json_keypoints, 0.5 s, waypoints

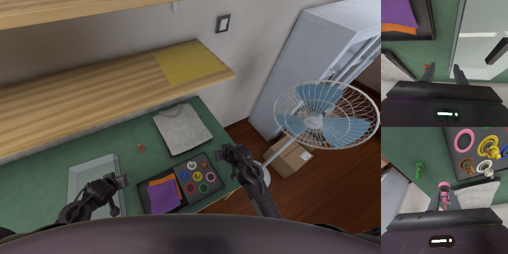R 454 -150 139, 46 9 -88, -20 98 0, 23. L 323 317 137, 44 16 -88, -34 94 0, 45. Base. Head 0 54. Camera 125 2 822, 58 0 -81, 0 -100 0
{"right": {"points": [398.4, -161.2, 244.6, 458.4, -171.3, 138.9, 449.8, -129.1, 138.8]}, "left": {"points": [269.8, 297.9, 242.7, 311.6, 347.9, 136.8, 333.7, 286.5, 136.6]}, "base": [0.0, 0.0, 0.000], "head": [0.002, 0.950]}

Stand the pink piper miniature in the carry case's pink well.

{"right": {"points": [321.6, -126.6, 209.7, 377.7, -114.8, 103.8, 370.3, -95.9, 103.9]}, "left": {"points": [269.9, 298.4, 241.8, 312.0, 348.0, 135.9, 333.8, 286.4, 135.8]}, "base": [-0.3, -0.3, 0.000], "head": [0.004, 0.951]}
